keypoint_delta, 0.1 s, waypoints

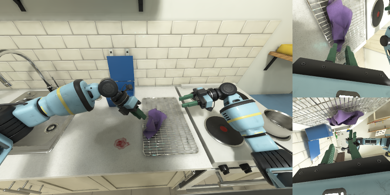R 195 354 383, -95 30 -4, 4 1 -100, 41. L -24 382 307, 60 79 -6, 68 -56 -47, 25. Base. Head -3 40. Camera 1404, 0 64 76, 100 0 0

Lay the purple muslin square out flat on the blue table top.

R499499501500503499501503499 L504510501507493497508497492 B499500500
